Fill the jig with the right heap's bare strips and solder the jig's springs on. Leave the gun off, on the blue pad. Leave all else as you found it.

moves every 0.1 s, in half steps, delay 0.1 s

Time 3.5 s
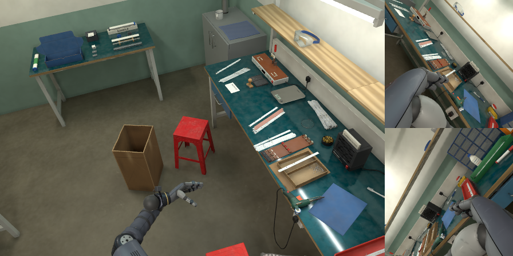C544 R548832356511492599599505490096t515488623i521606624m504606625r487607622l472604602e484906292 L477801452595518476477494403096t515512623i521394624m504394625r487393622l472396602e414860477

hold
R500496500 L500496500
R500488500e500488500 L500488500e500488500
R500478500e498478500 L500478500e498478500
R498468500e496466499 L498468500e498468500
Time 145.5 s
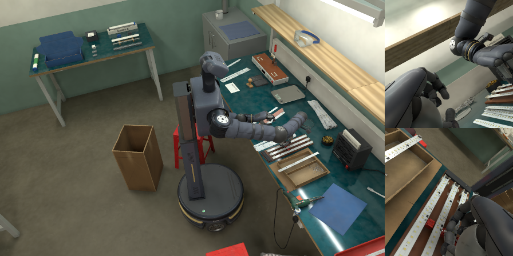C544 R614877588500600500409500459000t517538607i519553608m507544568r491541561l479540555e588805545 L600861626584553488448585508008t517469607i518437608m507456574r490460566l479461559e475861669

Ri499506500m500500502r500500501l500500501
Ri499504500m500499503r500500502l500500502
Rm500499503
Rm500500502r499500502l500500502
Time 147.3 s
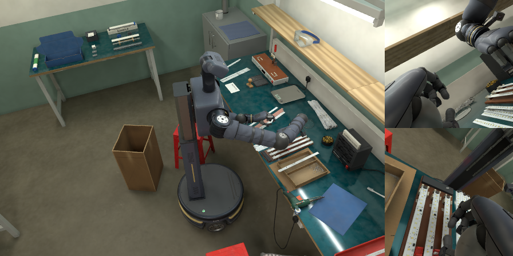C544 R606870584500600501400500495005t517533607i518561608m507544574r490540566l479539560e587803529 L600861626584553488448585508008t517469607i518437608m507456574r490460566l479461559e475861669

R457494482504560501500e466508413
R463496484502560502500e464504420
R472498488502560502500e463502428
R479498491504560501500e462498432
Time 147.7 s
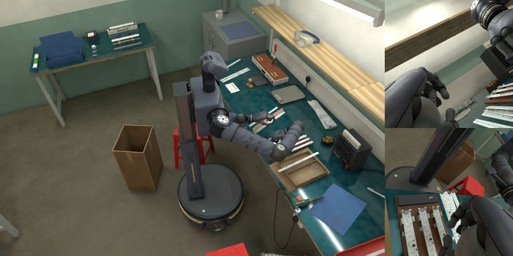C544 R597869581500600502408499540005t517533607i518561608m507544574r490540566l479539560e580804510 L600861626584553488448585508008t517469607i518437608m507456574r490460566l479461559e475861669

R481500492504560501500
R479500491502558502500
R481500492502558502500
R483502494502560500500
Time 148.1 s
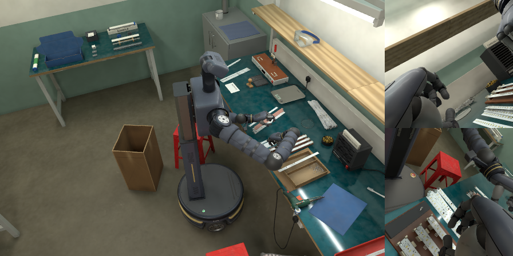C544 R593869579501600503435498576005t517533607i518561608m507544574r490540566l479539560e571804496 L600861626584553488448585508008t517469607i518437608m507456574r490460566l479461559e475861669

R483502492502560500500
R481500492504558501500
R481502492504558501500e460482458
R481502492502560502500
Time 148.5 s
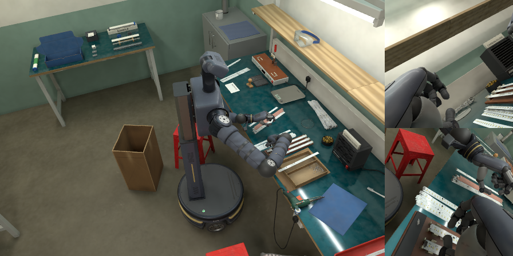C544 R589869577502600504474496596005t517533607i518561608m507544574r490540566l479539560e562802485 L600861626584553488448585508008t517469607i518437608m507456574r490460566l479461559e475861669

R483502494502560502500
R481502494502560500500
R481502494502560500500
R481502494502560500500
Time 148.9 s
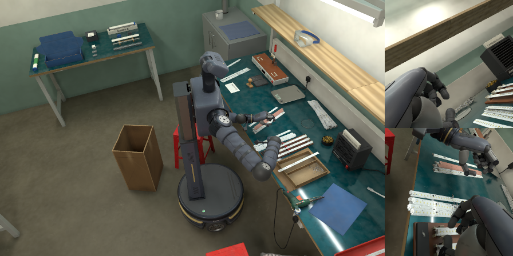C544 R585870576503600504518495598005t517533607i518561608m507544574r490540566l479539560e554800479 L600861626584553488448585508008t517469607i518437608m507456574r490460566l479461559e475862669

R483502492502560500500
R485500493502560500500
R485502495502560500500
R489500495502548500500
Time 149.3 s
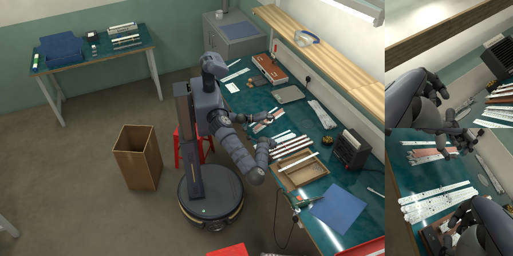C544 R581870574504600504558494581005t517533607i518561608m507544574r490540566l479539560e547805476 L600861626584553488448585508008t517469607i518437608m507456574r490460566l479461559e475862669

R494500499502524500500
R500500500
hold
hold
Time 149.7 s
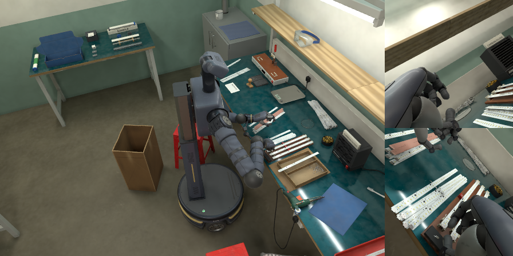C544 R579870573504600505575494566005t517533607i518561608m507544574r490540566l479539560e545809476 L600861626584553488448585508008t517469607i518437608m507456574r490460566l479461559e475862669

R498512500500502498500
R498524502503502497500
R497530503503502495500
R498528502503502495500
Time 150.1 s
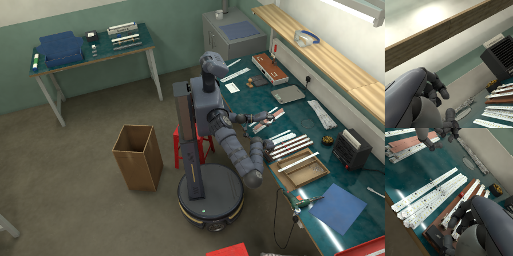C544 R579873573506600505575492566005t517533607i518561608m507544574r490540566l479539560e544811476 L600861626584553488448585508008t517469607i518437608m507456574r490460566l479461559e475862669

R498520502
R498514502
R500510502
R500508500
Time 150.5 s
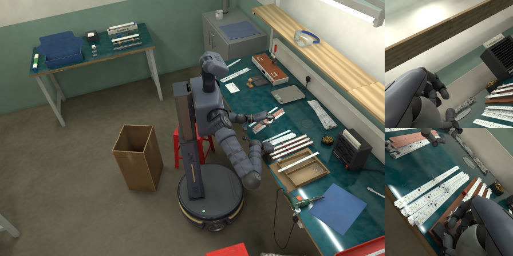C544 R579877574508599507575489565005t517533607i518561608m507544574r490540566l479539560e543813477 L600861626584553488448585508008t517469607i518437608m507456574r490460566l479461559e475862669

hold
hold
hold
hold
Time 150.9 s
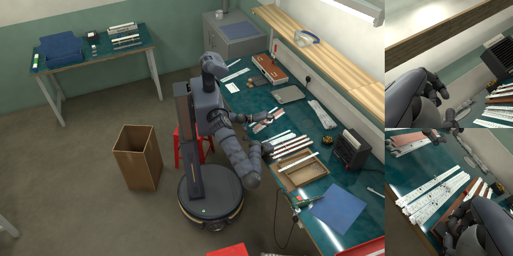C544 R579878574508599507575489565004t517533606i518561608m507544574r490540566l479539560e543814477 L600861626584553488448585508008t517469607i518437608m507456574r490460566l479461559e475862669

hold
Rt501500501
hold
hold
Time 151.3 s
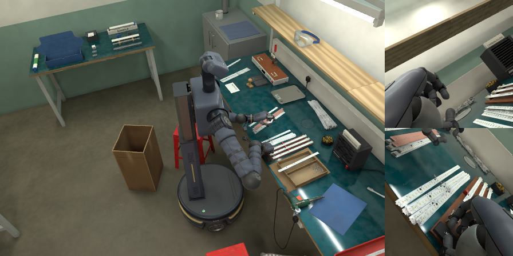C544 R579878574508599507575489565004t517533606i518561608m507544574r490540566l479539560e543814477 L600861626584553488448585508008t517469607i518437608m507456574r490460566l479461559e475862669

hold
Rt500503501i500495500
Rt500504501
R502502500t500504500i501495500
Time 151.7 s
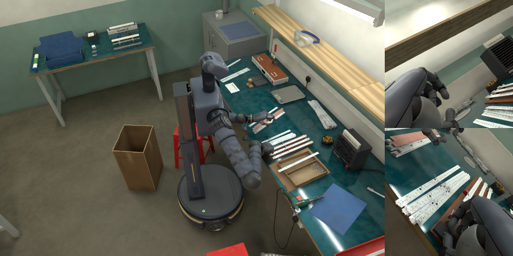C544 R579878574508599507575490565003t517533606i518560608m507544574r490540566l479539560e543814477 L600861626584553488448585508008t517469607i518437608m507456574r490460566l479461559e475862669

R502502500t500503500i501495500
Ri501495499
Rt500502500
Rt500499500i500499500
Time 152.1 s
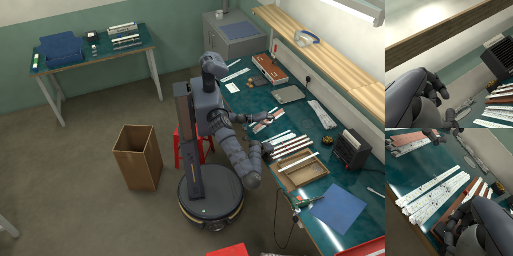C544 R579878574508599507575490565000t517537606i519553608m507544574r490540566l479539560e543814477 L600861626584553488448585508008t517469607i518437608m507456574r490460566l479461559e475862669

Rt500500499i500498499m500500499r500500499l500500499
Rm500500497r500500497l500500498
Rt500501499i500497498l500500497
Rm500500497r500500497
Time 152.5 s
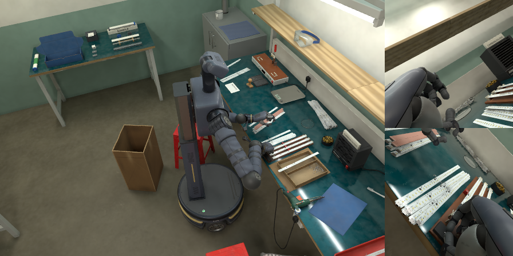C544 R579878574508599507575490565000t517537606i519552608m507544573r490540565l479539559e543814477 L600861626584553488448585508008t517469607i518437608m507456574r490460566l479461559e475862669

Rm500500497r500501498l500500498
Rr500501498
hold
hold
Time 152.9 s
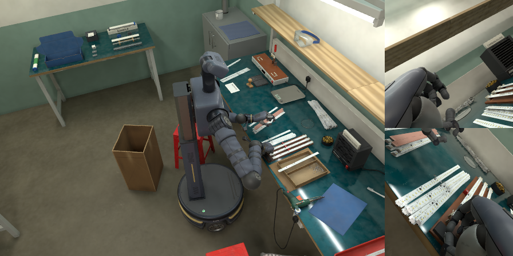C544 R579878574508599507575490565000t517537605i519552608m507544569r490541562l478540556e543814477 L600861626584553488448585508008t517469607i518437608m507456574r490460566l479461559e475862669

hold
hold
hold
hold
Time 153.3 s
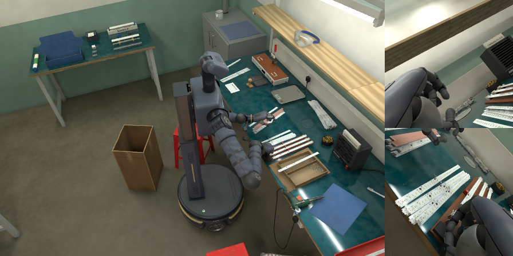C544 R579878574508599507575490565000t517537605i519552608m507544569r490541561l478540556e543814477 L600861626584553488448585508008t517469607i518437608m507456574r490460566l479461559e475862669

hold
R500494500
R500488500
R500484500
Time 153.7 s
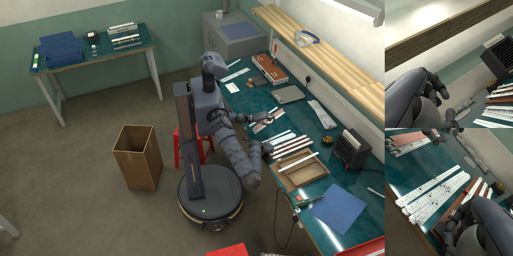C544 R579878574508599507576490565000t517537605i519552608m507544569r490541561l478540556e543814477 L600861626584553488448585508008t517469607i518437608m507456574r490460566l479461559e475862669

R500484500
R500484500
R500484500
hold
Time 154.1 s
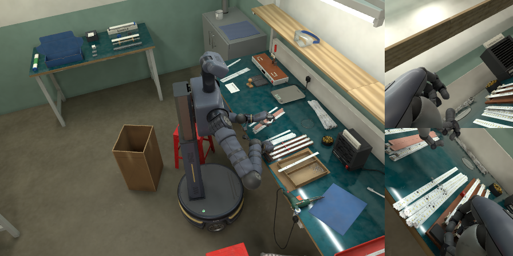C544 R579875574508599507576490565000t517537605i519552608m507544569r490541561l478540556e543812476 L600861626584553488448585508008t517469607i518437608m507456574r490460566l479461559e475862669

hold
R500500500
hold
R502500500500498500500
R507498504498480500500
